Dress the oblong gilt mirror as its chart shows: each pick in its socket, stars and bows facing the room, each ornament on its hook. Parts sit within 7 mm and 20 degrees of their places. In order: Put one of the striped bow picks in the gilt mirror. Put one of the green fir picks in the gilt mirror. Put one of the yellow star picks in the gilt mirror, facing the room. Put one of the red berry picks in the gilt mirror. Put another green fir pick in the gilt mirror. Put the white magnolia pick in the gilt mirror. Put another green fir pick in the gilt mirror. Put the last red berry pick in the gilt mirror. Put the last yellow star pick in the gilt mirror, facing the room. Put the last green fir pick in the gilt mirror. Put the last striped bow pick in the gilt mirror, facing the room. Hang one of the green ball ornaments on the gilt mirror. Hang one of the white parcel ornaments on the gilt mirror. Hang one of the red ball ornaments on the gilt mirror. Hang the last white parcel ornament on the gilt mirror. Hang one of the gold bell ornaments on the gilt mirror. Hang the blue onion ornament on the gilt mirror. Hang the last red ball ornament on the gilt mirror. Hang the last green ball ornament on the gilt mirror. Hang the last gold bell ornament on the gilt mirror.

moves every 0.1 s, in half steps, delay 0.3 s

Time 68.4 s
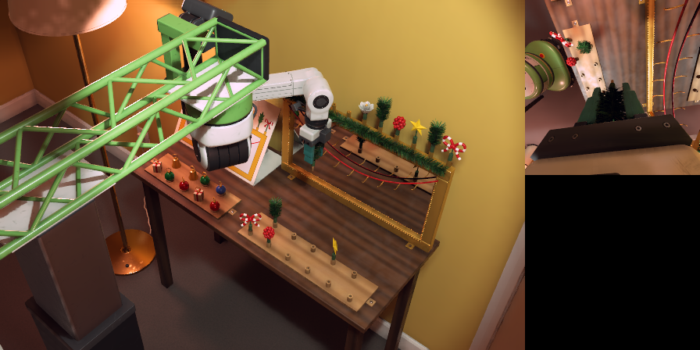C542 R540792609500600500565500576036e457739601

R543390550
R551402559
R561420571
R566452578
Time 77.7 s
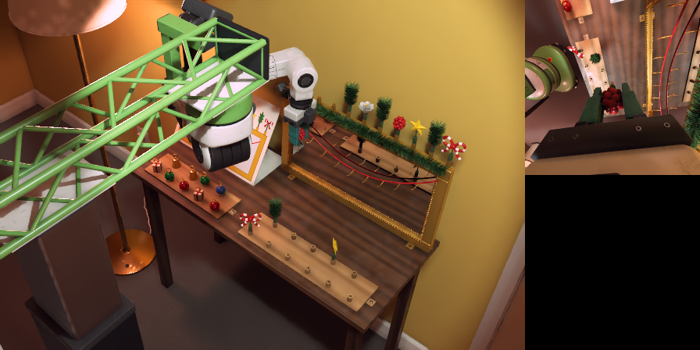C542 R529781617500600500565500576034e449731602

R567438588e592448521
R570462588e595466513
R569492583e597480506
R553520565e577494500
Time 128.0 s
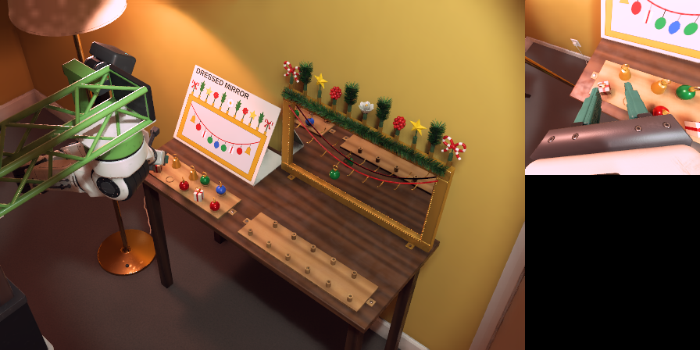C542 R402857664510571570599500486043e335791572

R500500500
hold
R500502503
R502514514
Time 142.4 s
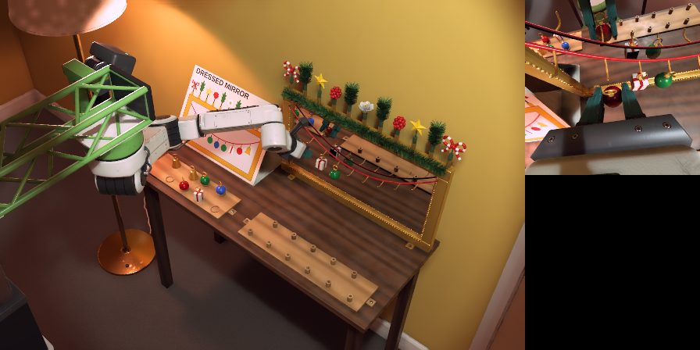C542 R534829644546571554576500434033e423788620

R514500517
R517502523
R515506521
R514510517
R512514511
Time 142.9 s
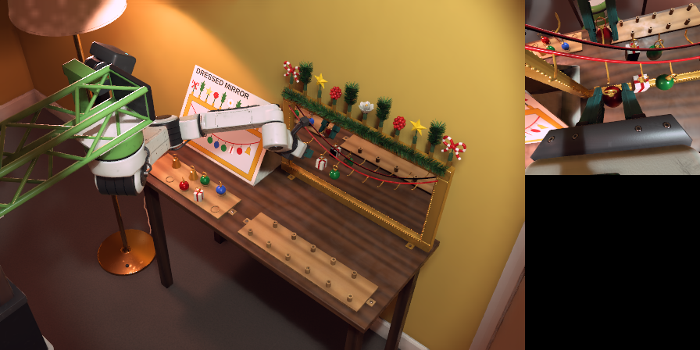C542 R536829647546571554576500435033e426787620

R507512508
hold
R500500500
hold
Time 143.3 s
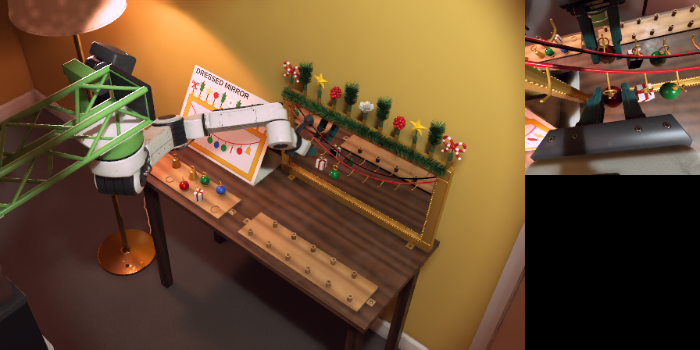C542 R538832650546571554576500435033e428788619

hold
R500500500500500500510
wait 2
R499498498
hold
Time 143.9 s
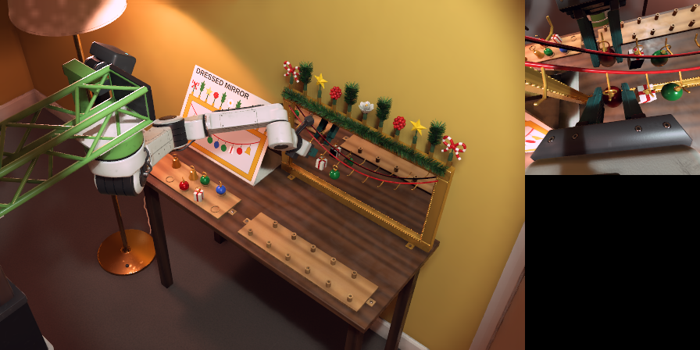C542 R538832650546571554576500434039e428788619

hold
R492486491
R477462473
R455450460500498500500
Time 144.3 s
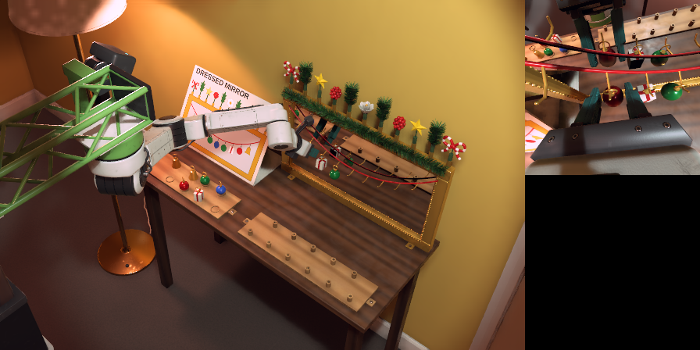C542 R538832650546571554576500434043e428788619

R437454454
R415478459498494501500
R396506471498490501500
R385530477500486500500
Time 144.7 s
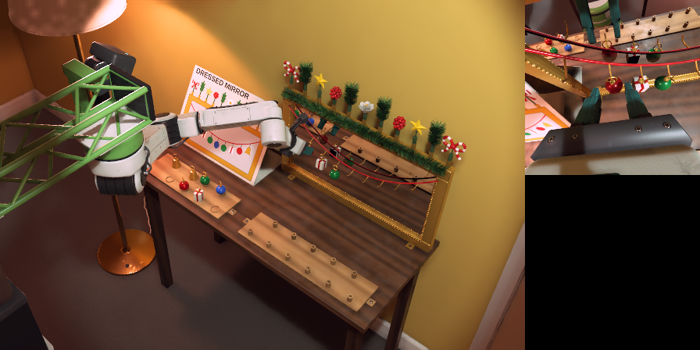C542 R527823642546570554576500435043e420786621

R381540481500484500500
R381542484498484501500
R381542484498484501500
R382544482500486500500
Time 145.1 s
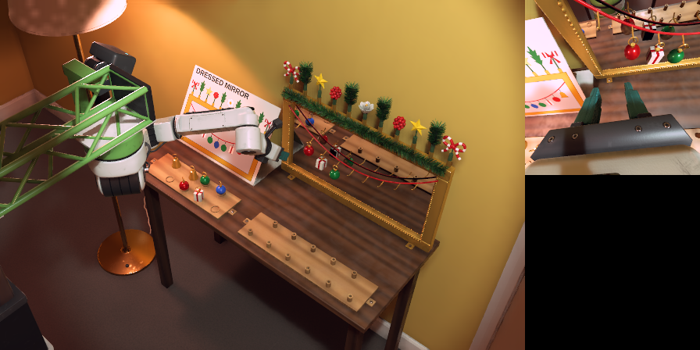C542 R506828637541570558581500442043e400792618

R381542484500486500500e393524446
R381542484498484501500e397518441
R381542484498484501500e398508437
R381544484500484500500e399500431
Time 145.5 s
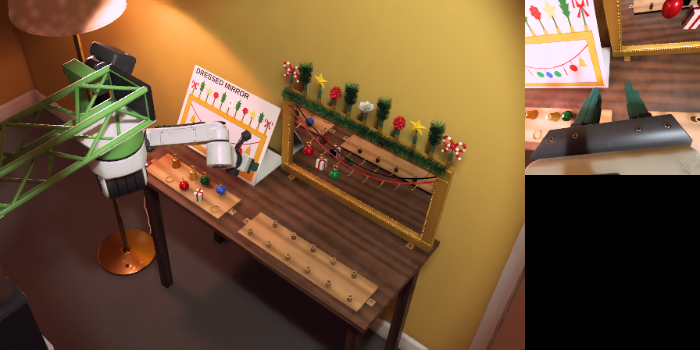C542 R481837634535570562587500451043e377797609

R381544484500484500500e403492427
R391552483498486501500e413490427
R403566485498490501500e429492429
R428572490498494501500e453500443
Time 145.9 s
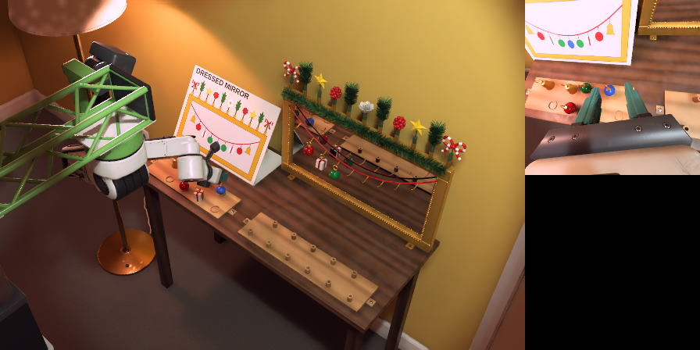C542 R455846630528570566592500461043e356798594

R461564494
R487544498
R497520500
hold
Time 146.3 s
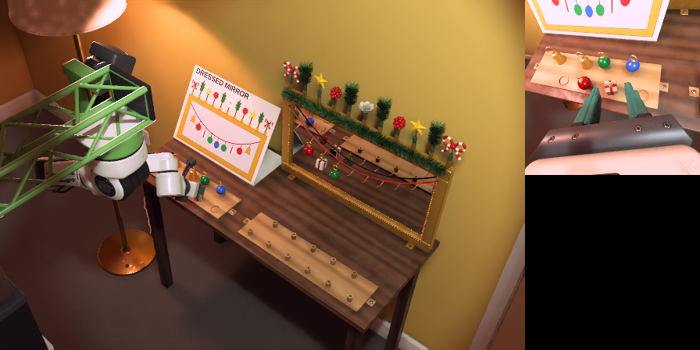C542 R440860628524571566594500466043e345797582

hold
R505514515500498500500
R511528528500496500500
R512534532
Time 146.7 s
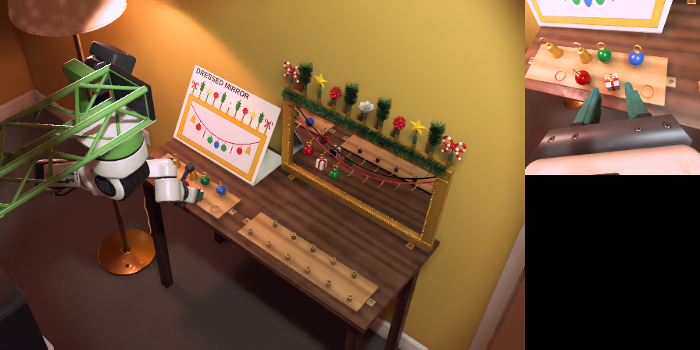C542 R440863628524571566594500466043e345798582

R512530529
R509526526
R507522520e513514502
R503512513e506510498
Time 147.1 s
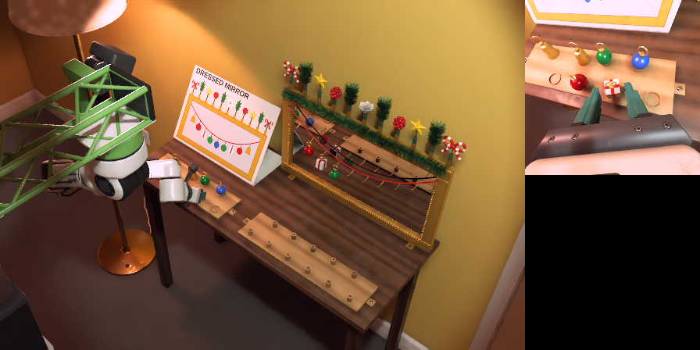C542 R442869634523571567595500468043e349801585

Re503504497
hold
hold
R499500498500500500477
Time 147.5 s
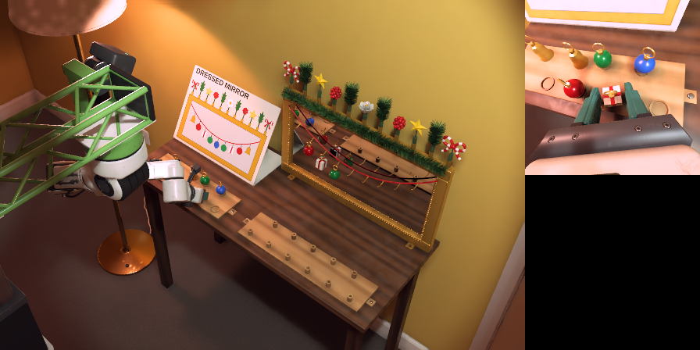C542 R443872637523571567595500468043e351803585

hold
hold
hold
hold
hold
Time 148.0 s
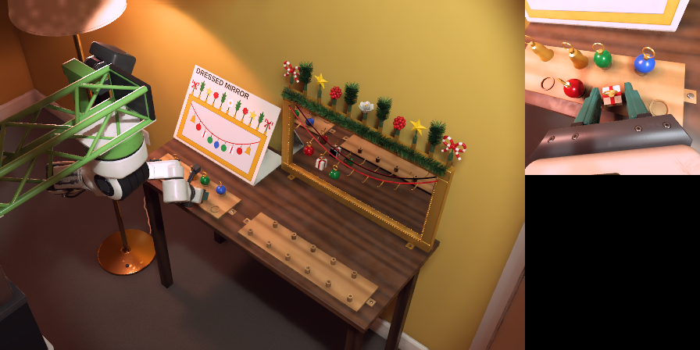C542 R443872637523571567595500468043e351803585

hold
hold
R500494500500500500493
R500462500
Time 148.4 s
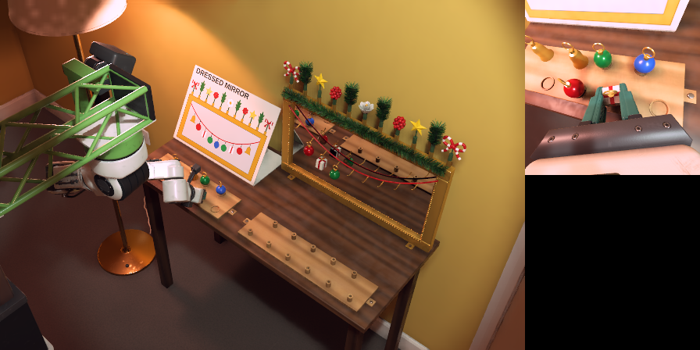C542 R443872637523571567595500468027e351803585

R504426499
R522406492e501474526
R547408481500502500500e522492531
R580430468500506500500e554516541
R607456459502508499500e584536549
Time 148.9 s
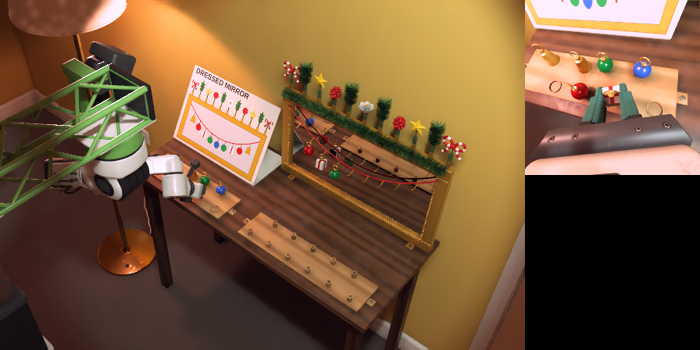C542 R445859637523571566595500467026e350798588

R621474451503510500500e606546546
R624478449501510502500e616546543
R625480449500510500500e624542534
R625482449500512500500e624538525
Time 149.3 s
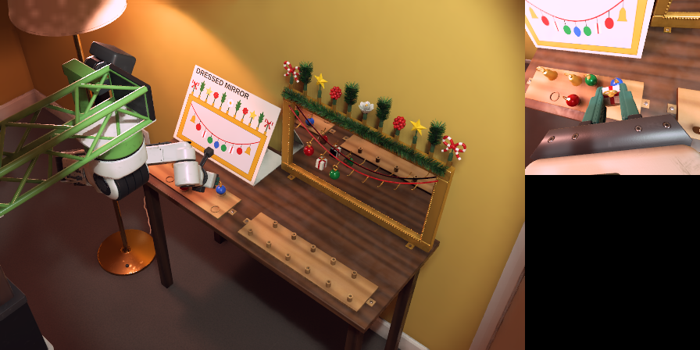C542 R465848628527571565593500462026e366804598

R625482449502512499500e628530517
R625482449502512499500e628520511
R625482449500512500500
R625480449500510500500
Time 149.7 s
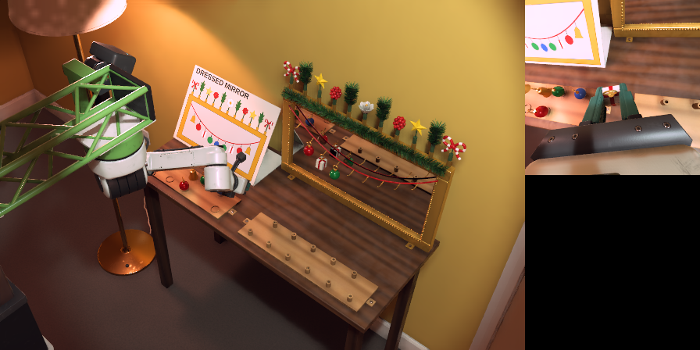C542 R492844617532571563589500455026e394812604

R625482449500510497500
R625482449500512497500
R625480449502512499500
R625480449502512499500
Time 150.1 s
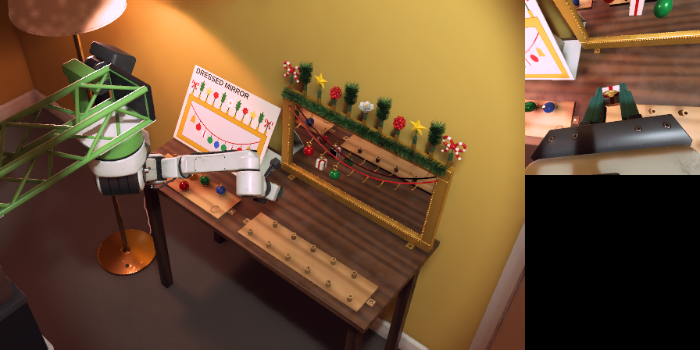C542 R519841606536571560586500448026e422812604

R626480450500512497500
R626480453499512498500
R626480460500512500500
R628482472500512497500
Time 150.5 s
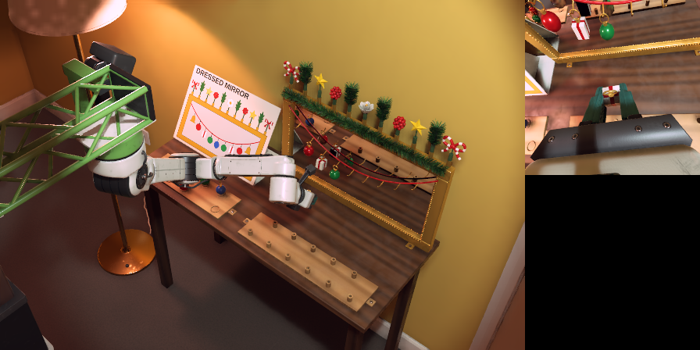C542 R542837597540571558582501442026e448807600

R627490504500510497500
R618498536
R590502552
R559502550
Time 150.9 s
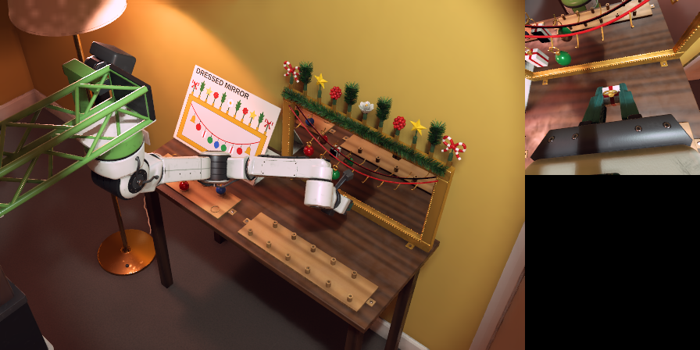C542 R570834589545571554577501436026e469797591

R529500533
R509498516
hold
hold
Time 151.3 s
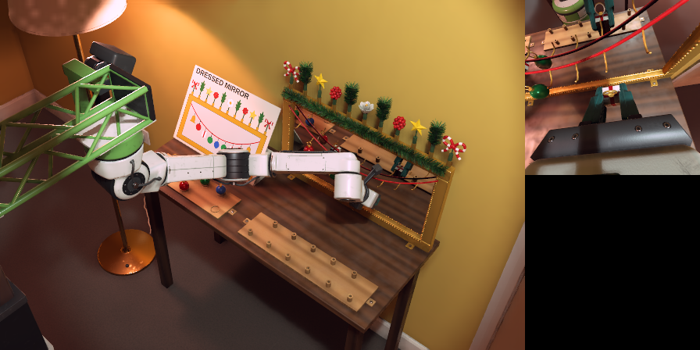C542 R587835598545571554576501435026e479790585

hold
hold
R500498503
hold
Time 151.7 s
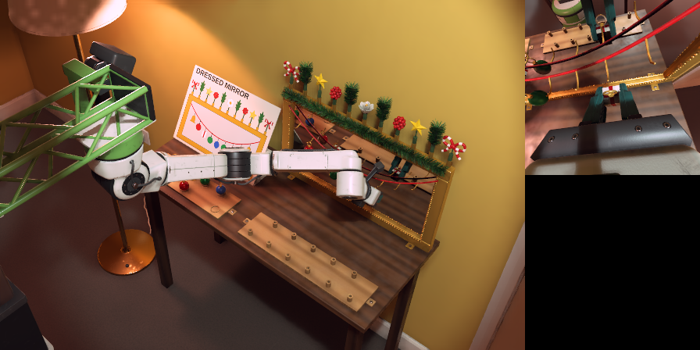C542 R587835599546571554576500435026e478790586

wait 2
R509500511
R517500520
R518502521
R514508517
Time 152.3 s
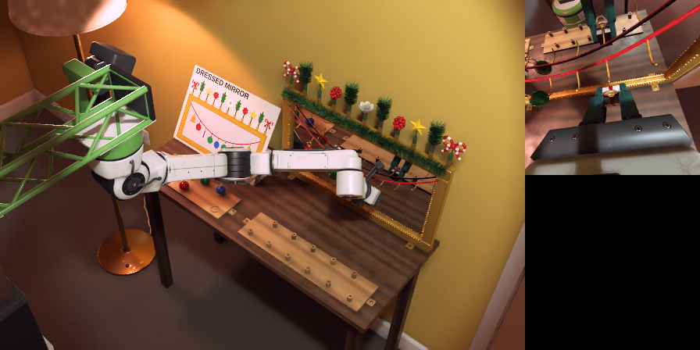C542 R588835600546571554576500435026e479789586

R510512512
R508512509
R505508506
R501502502
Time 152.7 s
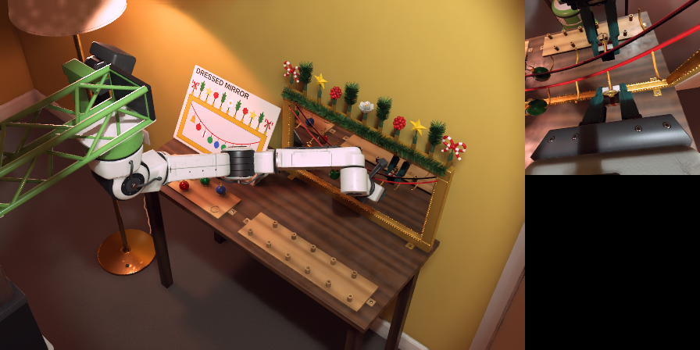C542 R591836603546571554576500435026e481787583

hold
hold
hold
hold
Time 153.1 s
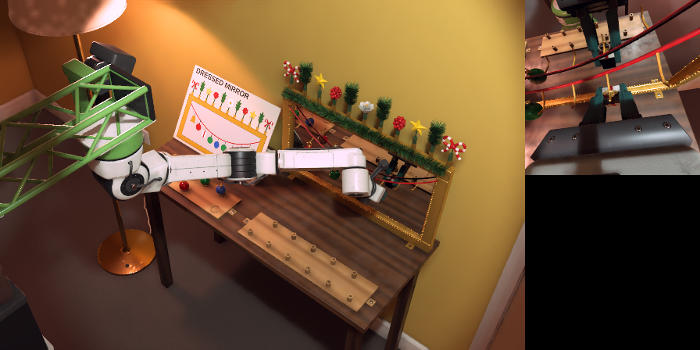C542 R592838605546571554576500435026e482787583

R500500497
hold
hold
R500498500
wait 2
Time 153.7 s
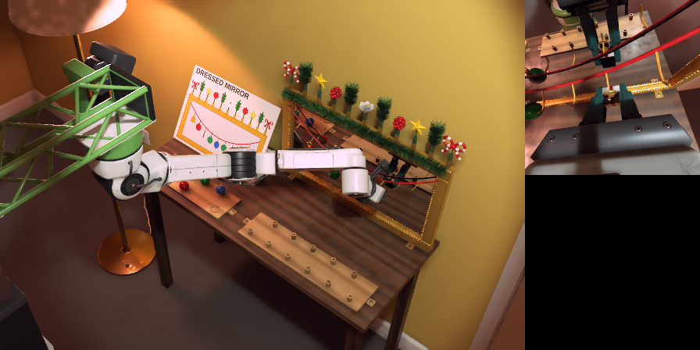C542 R592838604546571554576500435026e482787583

R500498500500500500517
hold
hold
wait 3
R491486489
